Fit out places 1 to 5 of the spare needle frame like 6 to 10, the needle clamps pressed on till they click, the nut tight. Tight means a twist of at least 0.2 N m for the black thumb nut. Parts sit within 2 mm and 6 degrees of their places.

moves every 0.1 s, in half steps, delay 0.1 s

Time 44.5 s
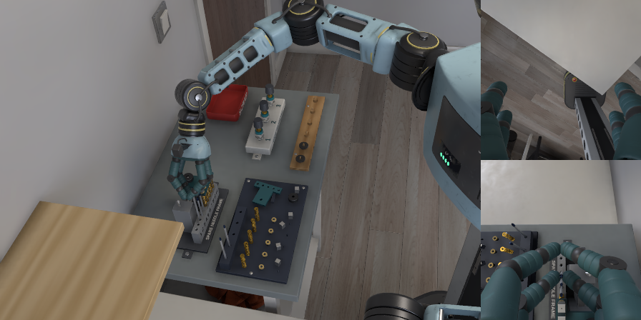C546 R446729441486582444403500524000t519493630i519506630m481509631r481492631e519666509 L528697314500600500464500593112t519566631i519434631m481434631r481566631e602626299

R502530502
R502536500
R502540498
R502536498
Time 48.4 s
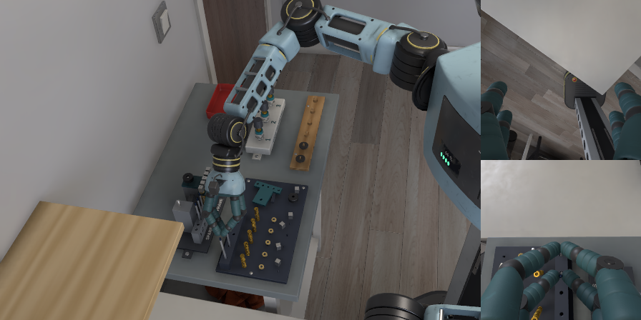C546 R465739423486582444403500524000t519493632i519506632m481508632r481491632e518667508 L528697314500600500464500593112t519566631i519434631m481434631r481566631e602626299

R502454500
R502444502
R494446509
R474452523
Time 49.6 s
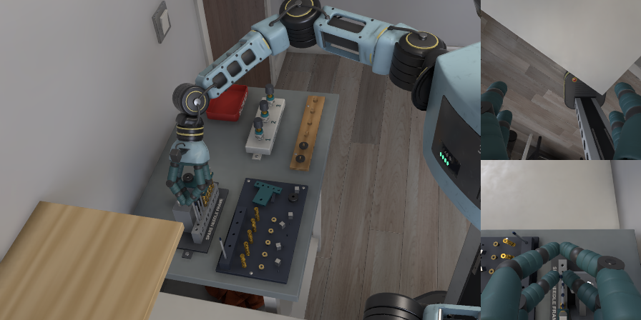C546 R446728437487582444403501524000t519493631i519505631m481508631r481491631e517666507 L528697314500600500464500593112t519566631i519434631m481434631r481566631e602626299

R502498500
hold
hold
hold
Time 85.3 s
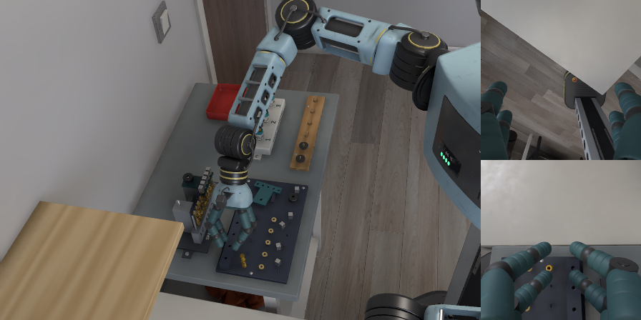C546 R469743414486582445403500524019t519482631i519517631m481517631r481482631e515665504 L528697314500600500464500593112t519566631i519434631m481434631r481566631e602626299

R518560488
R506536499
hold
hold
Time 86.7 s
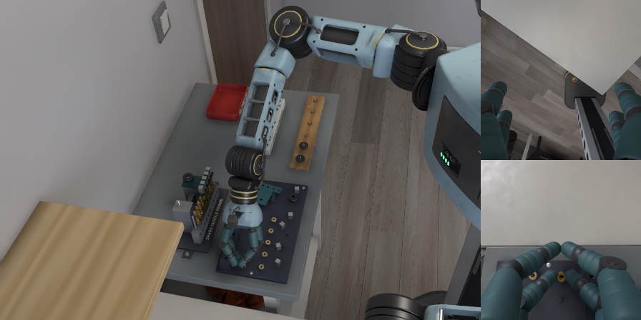C546 R473754412486582444403500524000t519493632i519508632m481512632r481489632e512668500 L528697314500600500464500593112t519566631i519434631m481434631r481566631e602626299

R502472500t500503497i500494496m500491496r500509496
R502460502t500501498i500497498m500494497r500506497
R500452502t500501500
R493440507m500494498
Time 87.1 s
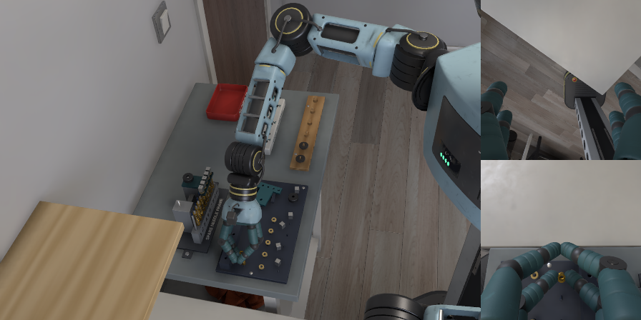C546 R473750412486582444403500524000t519493630i519506630m481511631r481490631e513667501 L528697314500600500464500593112t519566631i519434631m481434631r481566631e602626299

R479428518t500502500
R451422540t500502499r500506498
R423422564
R405426578
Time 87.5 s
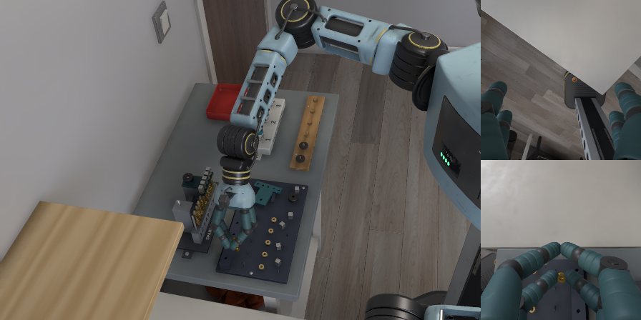C546 R468738415486582445403500524000t519493631i519507630m481512631r481490631e516664505 L528697314500600500464500593112t519566631i519434631m481434631r481566631e602626299

R400432581e502490502
R408454569e489492486
R421478554
R451494532
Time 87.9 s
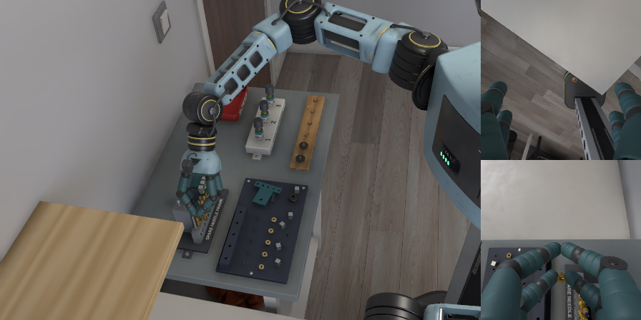C546 R451726429487582444403501524000t519493630i519507630m481512631r481489631e517663506 L528697314500600500464500593112t519566631i519434631m481434631r481566631e602626299

R478500514
hold
hold
hold
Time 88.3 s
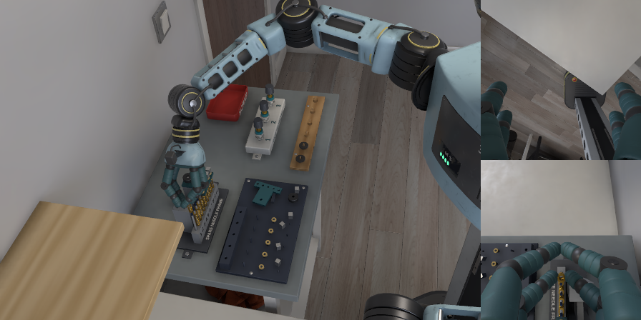C546 R444726433487582444403500524000t519493630i519507630m481512631r481489631e515664504 L528697314500600500464500593112t519566631i519434631m481434631r481566631e602626299

hold
R504506497
R504516497
R504530497
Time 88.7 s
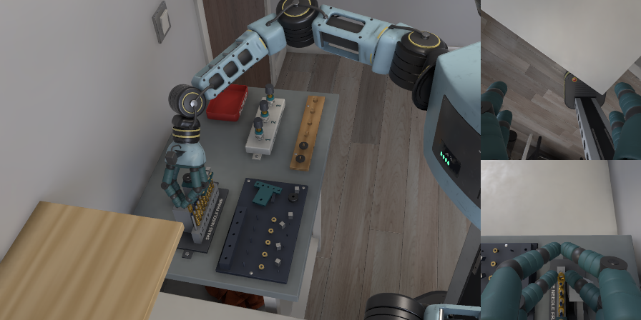C546 R444726433486582444403500524000t519493630i519507630m481512631r481489631e515664504 L528697314500600500464500593112t519566631i519434631m481434631r481566631e602626299

R504542499
R504552499
R504556499
R504548501
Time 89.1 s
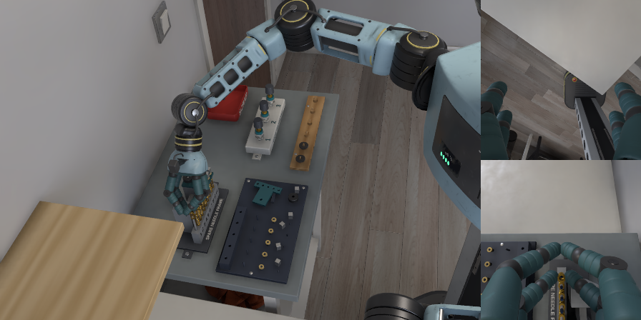C546 R445733433486582444403500524000t519493630i519507630m481512631r481489631e514666503 L528697314500600500464500593112t519566631i519434631m481434631r481566631e602626299

R502536502
R502520502
hold
R504500499
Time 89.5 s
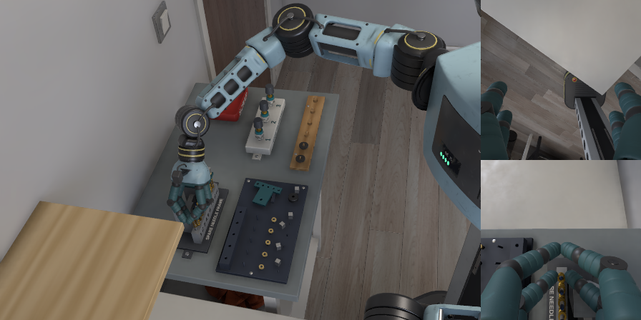C546 R445741433486582444403500524000t519493630i519507630m481512631r481489631e513669502 L528697314500600500464500593112t519566631i519434631m481434631r481566631e602626299

hold
hold
hold
hold
hold
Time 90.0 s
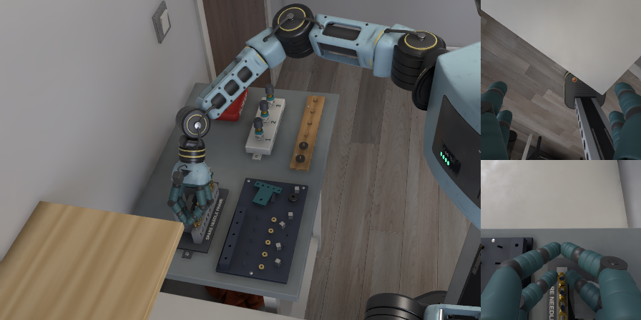C546 R445741433486582444403500524000t519493630i519507630m481512631r481489631e513669502 L528697314500600500464500593112t519566631i519434631m481434631r481566631e602626299

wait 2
R502496500t500498500i500501500m500498499r500503499
Rt500483502i500516502m500512501r500488501
R502494500t500468502i500532502m500528501r500471501
R502490502t500466500i500535500m500532499r500467499
R502470502i500526499
R507448503502504500500r500487498
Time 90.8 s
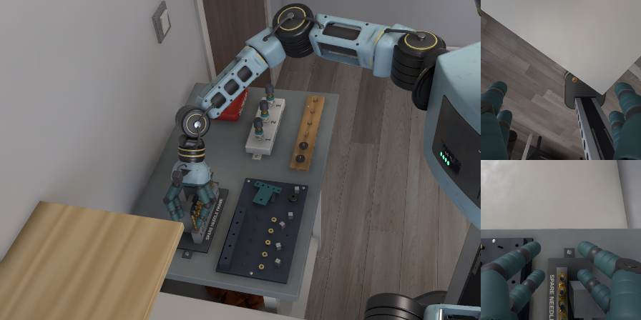C546 R445740433486582444403500524051t519465633i519532633m481533633r481467633e513669502 L528697314500600500464500593112t519566631i519434631m481434631r481566631e602626299

R519442513509518496500
R538452527521538492500m500502500r500498500e527458531
R558474544530558486500e531456535
R570492554535570481500e531474533
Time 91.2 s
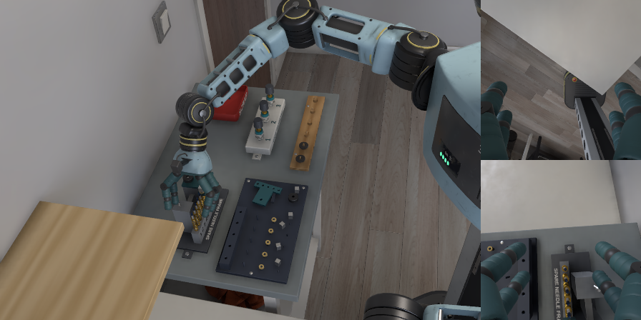C546 R447732435483585451406500534074t519455631i519545631m481545631r481455631e517664506 L528697314500600500464500593112t519566631i519434631m481434631r481566631e602626299

R575504559536578475500e523490524
R575512559535580471500
R572524555532580465500
R571538551527580462500
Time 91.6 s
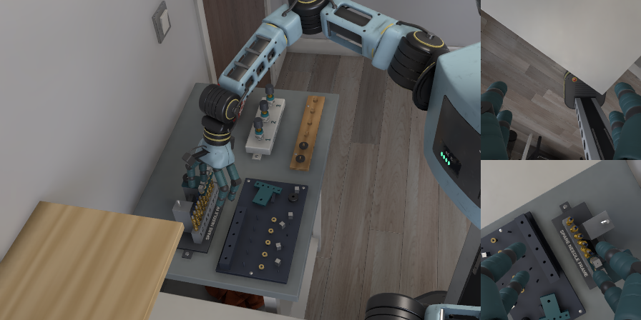C546 R460731446479596479431501572075t519455631i519546631m481546631r481454631e522661512 L528697314500600500464500593112t519566631i519434631m481434631r481566631e602626299

R572550547522580459500
R572556545516582456500
R572556543511580453500
R569554539505580452500
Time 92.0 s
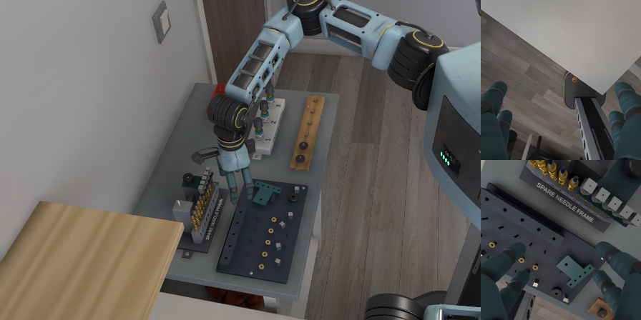C546 R473740455498600499475501597075t519455631i519546631m481546631r481454631e521662511 L528697314500600500464500593112t519566631i519434631m481434631r481566631e602626299

R567552538499580453500
R564550534493578456500
R552550526491562467500
R536548517493542477500
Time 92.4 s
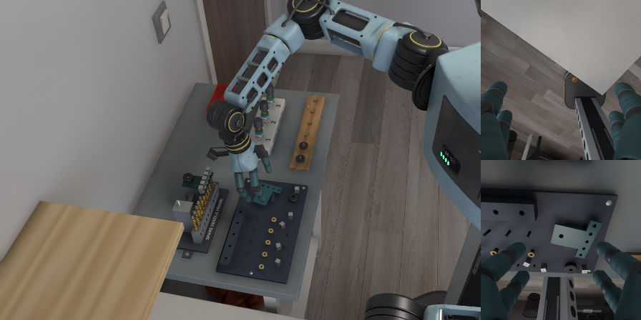C546 R485749462526596493525501597075t519455631i519546631m481546631r481454631e523665513 L528697314500600500464500593112t519566631i519434631m481434631r481566631e602626299

R518532509496522489500
hold
R502502502
hold
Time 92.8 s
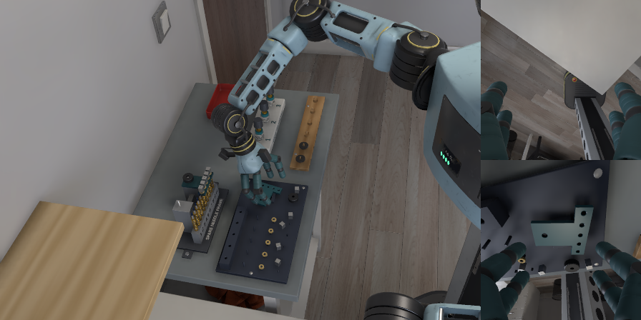C546 R489756464533593484544500590075t519455631i519546631m481546631r481455631e524668514 L528697314500600500464500593112t519566631i519434631m481434631r481566631e602626299

hold
R504512499
R504526499502500498500
R504532499
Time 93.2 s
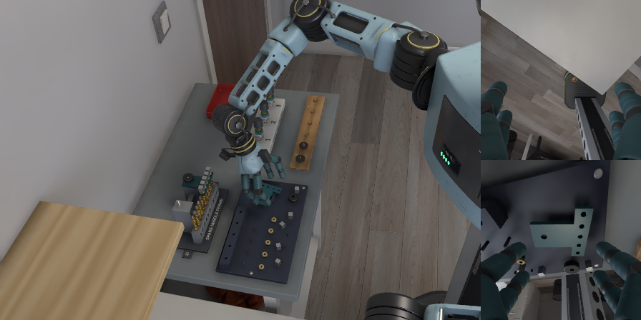C546 R490757464533593484543500590075t519455631i519546631m481546631r481455631e524668514 L528697314500600500464500593112t519566631i519434631m481434631r481566631e602626299

R502528500
R504516499
R504506501
hold
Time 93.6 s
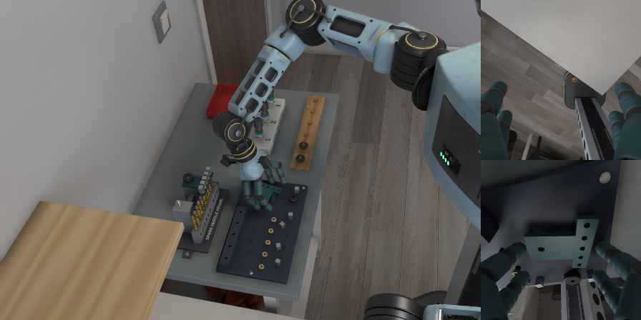C546 R490762464535593484544499590075t519455631i519546631m481546631r481455631e522669512 L528697314500600500464500593112t519566631i519434631m481434631r481566631e602626299

hold
hold
Rt500505500i500495500m500495500r500505500
hold
Rt500505500m500495500r500505500
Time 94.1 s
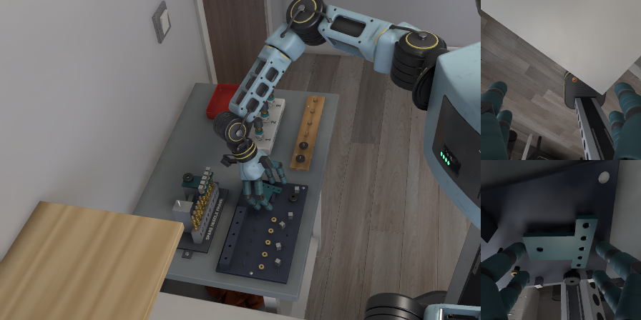C546 R490762464534593484544499590073t519456631i519545631m481545631r481455631e522669512 L528697314500600500464500593112t519566631i519434631m481434631r481566631e602626299

Rt500505500i500495500m500495500r500505500
Rt500505500i500495500m500495500r500505500
Rt500499500i500500499m500495500r500505500
Rt500499500m500495500r500505500
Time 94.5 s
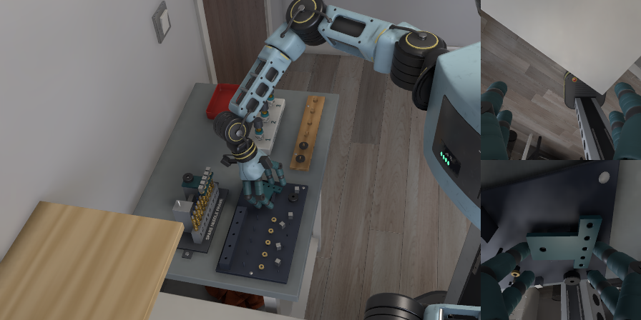C546 R490762464534593484544499590064t519461631i519541631m481539631r481461631e522669512 L528697314500600500464500593112t519566631i519434631m481434631r481566631e602626299

Rm500495500r500505500
Rm500495500r500505500
Ri500500501m500495500r500505500
Rm500495500r500505500
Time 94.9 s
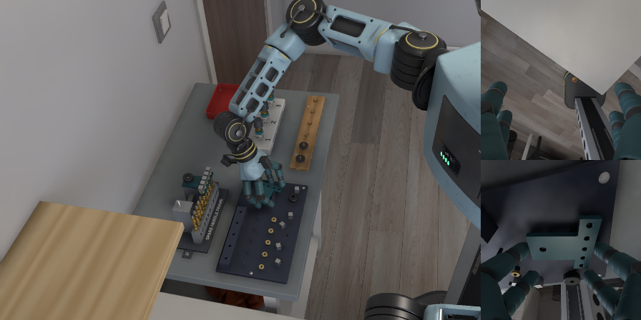C546 R490762464534593484544499590066t519460631i519542630m481534631r481467631e522669512 L528697314500600500464500593112t519566631i519434631m481434631r481566631e602626299

Rm500495500r500505500
Rm500495500r500505500
Rm500495500r500505500
Rm500495500r500505500
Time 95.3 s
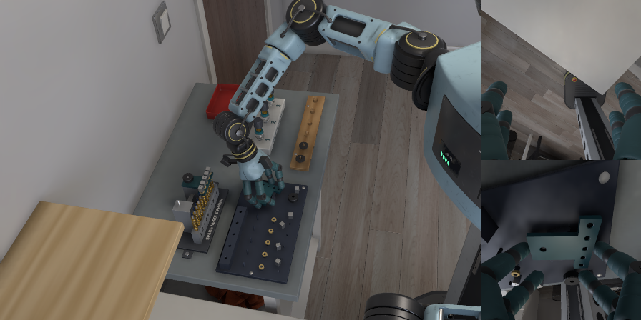C546 R490762464534593484544499590067t519460631i519542631m481528631r481472631e522669512 L528697314500600500464500593112t519566631i519434631m481434631r481566631e602626299

Rm500495500r500505500
Rm500495500r500505500
Rm500495500r500505500
Rm500495500r500505500
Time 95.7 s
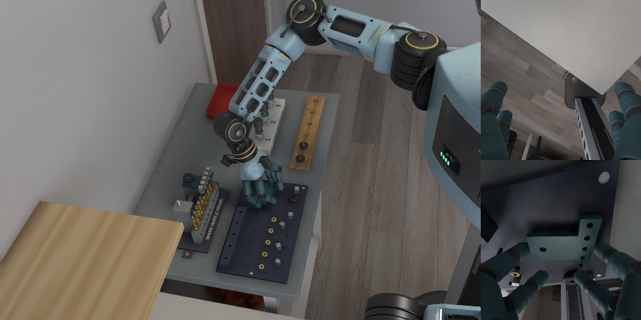C546 R490762464534593484544499590067t519460631i519542631m481522631r481478631e522669512 L528697314500600500464500593112t519566631i519434631m481434631r481566631e602626299

Rm500495500r500505500
Rm500495500r500505500
Rm500495500r500505500
Rm500495500r500505500
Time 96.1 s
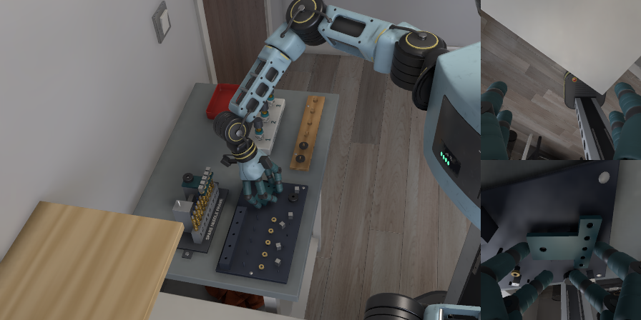C546 R490762464534593484544499590067t519460631i519542631m481517631r481484631e522669512 L528697314500600500464500593112t519566631i519434631m481434631r481566631e602626299

Rm500495500r500505500
Rm500495500r500505500
Rm500495500r500505500
Rm500495500r500505500
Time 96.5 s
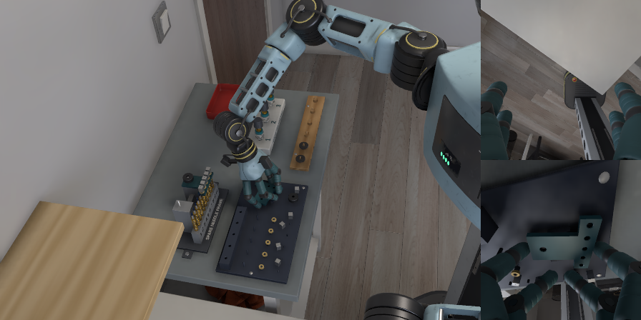C546 R490762464534593484544499590067t519460631i519542631m481511631r481489631e522669512 L528697314500600500464500593112t519566631i519434631m481434631r481566631e602626299

Rm500495500r500505500
Rt500507499i500491499m500492496r500508496
Rt500518497i500473496m500478487r500522487
Rt500528493i500458488m500467475r500533475
